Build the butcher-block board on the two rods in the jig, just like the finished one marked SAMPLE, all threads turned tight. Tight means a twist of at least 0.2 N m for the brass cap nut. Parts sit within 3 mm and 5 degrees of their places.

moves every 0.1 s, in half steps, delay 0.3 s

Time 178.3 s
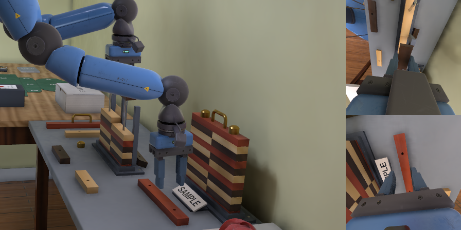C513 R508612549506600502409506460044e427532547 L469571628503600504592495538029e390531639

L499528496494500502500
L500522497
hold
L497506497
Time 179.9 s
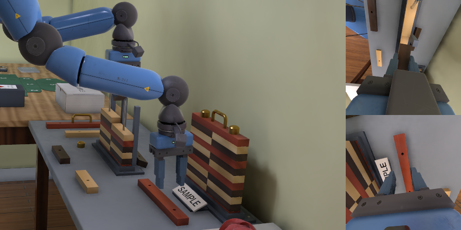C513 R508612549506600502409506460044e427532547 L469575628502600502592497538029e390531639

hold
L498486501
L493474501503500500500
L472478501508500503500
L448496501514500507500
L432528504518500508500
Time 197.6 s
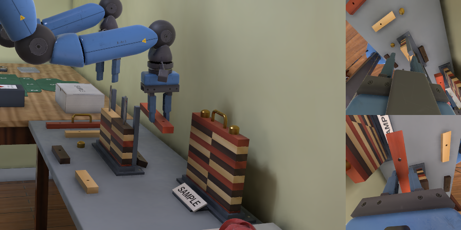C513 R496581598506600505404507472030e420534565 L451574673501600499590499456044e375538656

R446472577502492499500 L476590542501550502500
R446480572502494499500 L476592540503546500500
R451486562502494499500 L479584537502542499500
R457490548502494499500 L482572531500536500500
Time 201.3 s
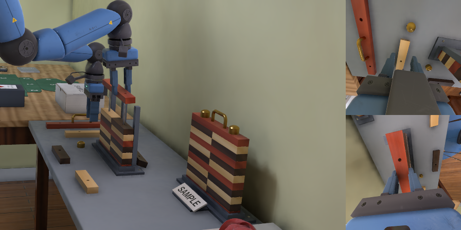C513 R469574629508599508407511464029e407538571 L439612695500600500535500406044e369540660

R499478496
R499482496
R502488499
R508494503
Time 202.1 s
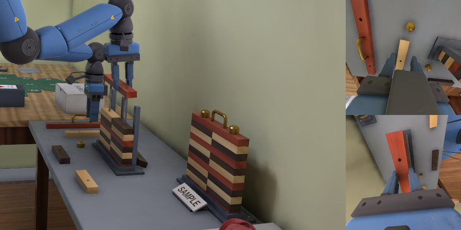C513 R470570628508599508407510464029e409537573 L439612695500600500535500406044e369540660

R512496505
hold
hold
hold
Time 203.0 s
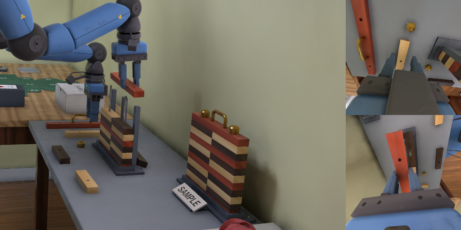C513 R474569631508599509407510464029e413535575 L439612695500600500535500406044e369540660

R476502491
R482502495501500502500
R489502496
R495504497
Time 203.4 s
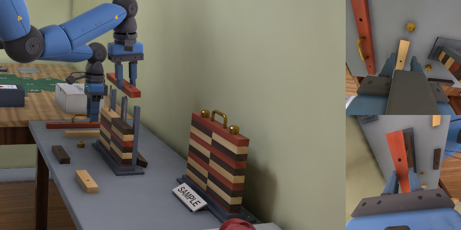C513 R471569629508599509408511463029e411536574 L439612695500600500535500406044e369540660

hold
hold
R500500500
hold
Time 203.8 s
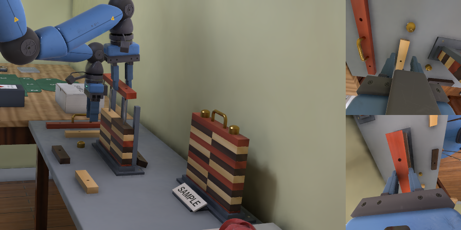C513 R469570628507599510407510463029e409537572 L439612695500600500535500406044e369540660

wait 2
R498498501
hold
R498502501499500498500
R498504501
R498506501
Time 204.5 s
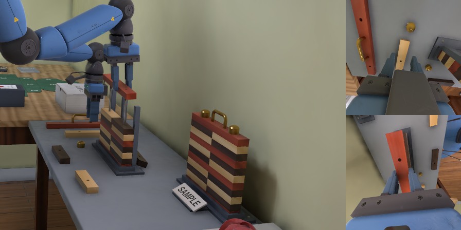C513 R469570629507599510407510463029e409537572 L439612695500600500535500406044e369540660

R499506498
R497506497
R499504496
R499506498
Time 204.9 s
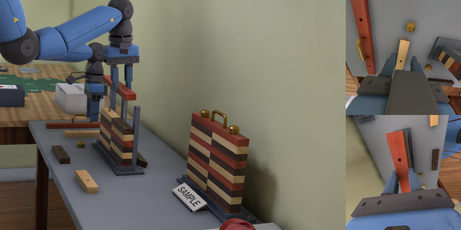C513 R469572629507599509408510463029e408537572 L439612695500600500535500406044e369540660

R499510498
hold
hold
hold
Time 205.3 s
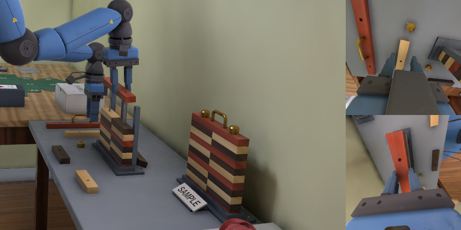C513 R469574629508599509408510463029e408538571 L439612695500600500535500406044e369540660

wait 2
R499504498
R499510498
R499514498
R500514497498500501500
R500512500496500501500
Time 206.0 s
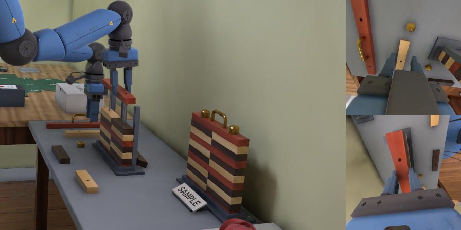C513 R469574629508599509408511463029e407538571 L439612695500600500535500406044e369540660

R500510500494500500500
hold
R500500500
hold
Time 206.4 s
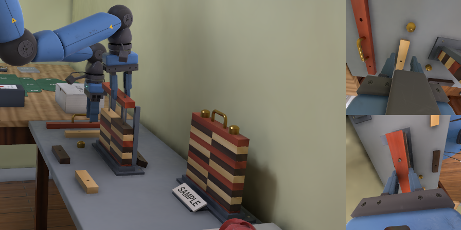C513 R468577629507599508407509463029e407538571 L439612695500600500535500406044e369540660

hold
hold
R500510500 L499508498
R500522500498500501500 L499520498500502500500
R499534498 L500532500
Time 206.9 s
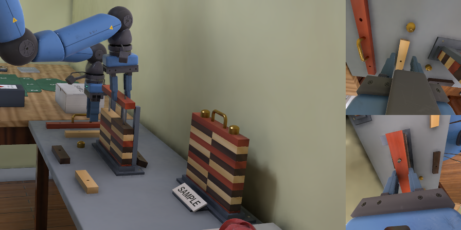C513 R469578629507600506407509463029e407538572 L439612695500600500535500406044e369540660

R500540500498500501500 L500538500
R500544500 L498542501
R500542500498498501500 L498540501
R498530501 L500528500
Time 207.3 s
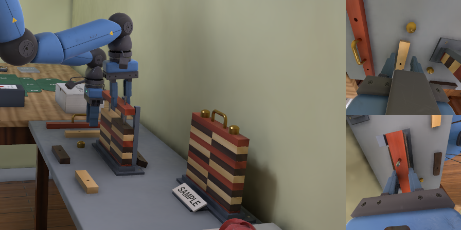C513 R469585629506600505407508463029e407538572 L439619695499600500534500406044e370540661

R498516501 L500514500
R500506500 L499506498
R499502498
hold
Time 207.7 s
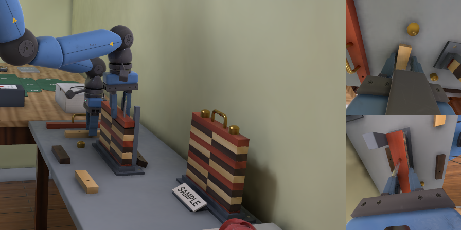C513 R469592629506600505408507463029e407538572 L439625695499600500534500406044e372539662

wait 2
R500500500500500500511 L500500500500500500460
L500500500500500500460
L500498500500500500460
hold
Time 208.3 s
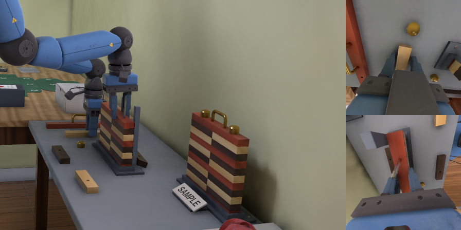C513 R469593629506600504407507463029e407538572 L439626695500600500534500406044e372539662

L499500498500500500462
hold
R500494500 L500492500
R500484500 L500476500
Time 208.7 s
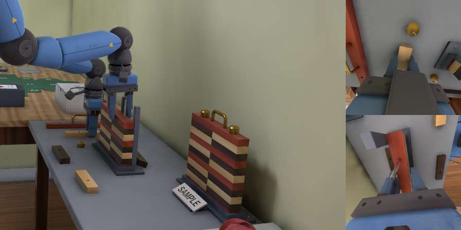C513 R469593629506600504408507463040e407538572 L439626695500600500534500406029e372539662

R500468500 L502448499500506500500
R499450498 L505420493499514498500
R499442498 L512404484499526498500
R499444498 L519404473499542498500
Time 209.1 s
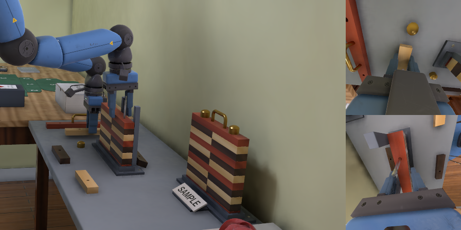C513 R469589629506600504408507463040e407538572 L439620695500600500532500405029e370540661

R502456496498500501500 L525406468502550499500
R507470486 L526406466502554499500
R512482468498502501500 L526408466499554498500
R519488446498504504500 L528410465499554498500
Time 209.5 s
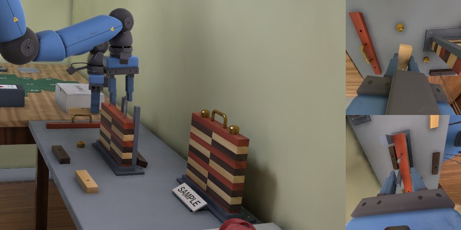C513 R469578629506600504408507462040e408537573 L442602691501600500509500400029e368540659

R525492425 L531416459502556499500
R528498411498502501500 L533426450502558499500
R527508404497504503500 L535442437500556497500
R526514402497504503500 L540460425500556497500
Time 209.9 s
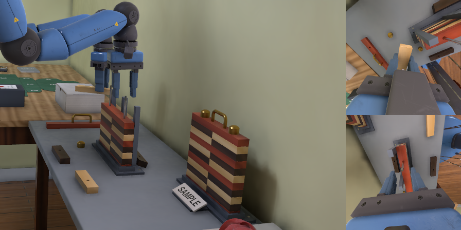C513 R473574617504600503407505464040e410538569 L450579682503600500463501407029e374539658

R521522406497502503500 L543474419502556499500
R519528416497502503500 L544480416502554499500
R516528430497502503500 L536488420500550497500
R512524444497502503500 L530494431500542497500
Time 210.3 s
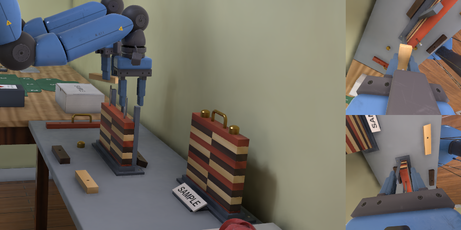C513 R479577596502600502406502466040e409540561 L459570666504600499427503432029e381536654

R508518458 L523498448499530498500
R504510475 L515500466499520498500
R502504487 L505502482499510498500
hold
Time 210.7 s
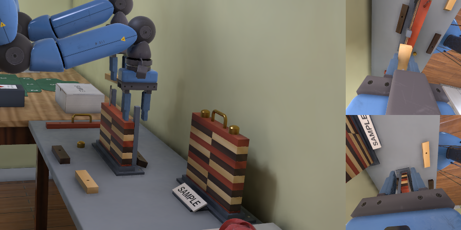C513 R482582584500600500405500467040e409540557 L465568652505600499410504457029e386534650

L500500500500500500500
hold
L500498500
hold
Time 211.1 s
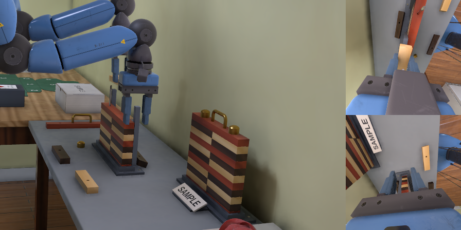C513 R483583582500600500405500467040e409540556 L467568649505600497407504463029e387533648

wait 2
L493500498
L485500495
L481500493503500500500
L479502492
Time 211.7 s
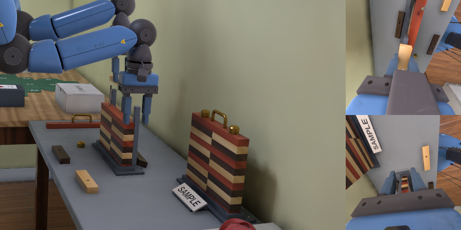C513 R483583582500600500405500467040e409540556 L466568648505600498407504463029e387533648

L482504492
L488504495
L493504498
R500500500 L500506500
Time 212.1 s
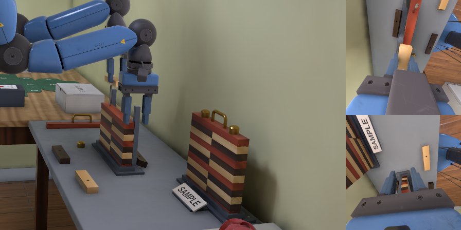C513 R483583582500600500405500467040e409540556 L462569647505600499407505463029e383535647

L500508500
L500510500
L497512500
L496512501
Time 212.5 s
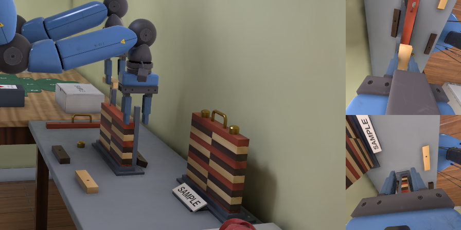C513 R483583582500600500405500467040e409540556 L462570647505600499407504463029e382536647

L496514501
L498516501
L498520501503498503500
L498520501504498505500
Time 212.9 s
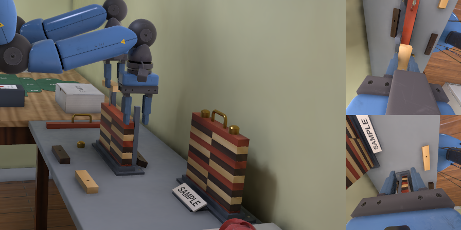C513 R483583582500600500405500467040e409540556 L461573647505600499407504463029e381536647

L500512500503500503500
L500504500
hold
hold
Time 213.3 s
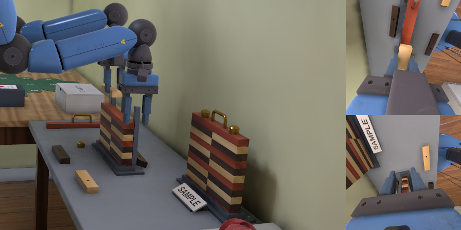C513 R483584581500600500405500467040e408540556 L461577647503600500407503463029e381536647

hold
L500510500501500502500
L500524500
L500538500500500503500
L500544500500500503500
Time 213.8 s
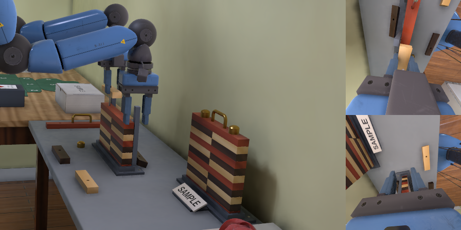C513 R483583582500600500405500467040e409540556 L461577647503600500407503463029e381536647

L500534500
L500520500501500502500
hold
L500500500
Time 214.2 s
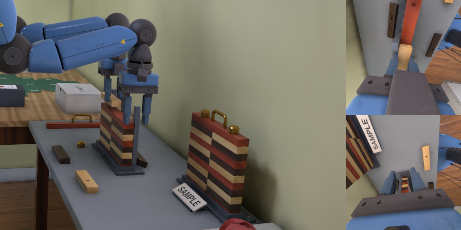C513 R483583582500600500405500467040e409540556 L461586647501600501407501463029e381536647

hold
hold
hold
L500500500500500500515
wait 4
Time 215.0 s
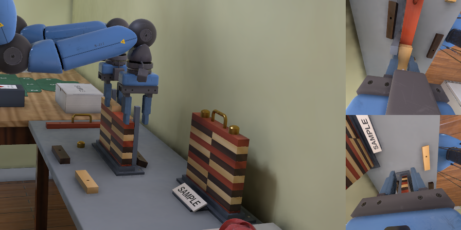C513 R483583582500600500405500467040e408540556 L462588647500600501407501463029e382536647

hold
R501496507 L500492500
R503492519498500501500 L500480500
R506486540498500504500 L500464500
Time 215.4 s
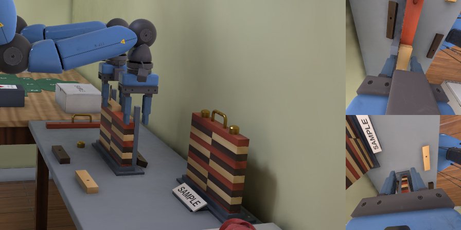C513 R483583582500600500405500467040e409540556 L462588647500600501407501463044e382536647

R511476567498500507500 L498450501
R514470589497500508500 L493448501499500498500
R515468604497500508500 L484460500499498496500
R511472613498500510500 L462472499500498494500
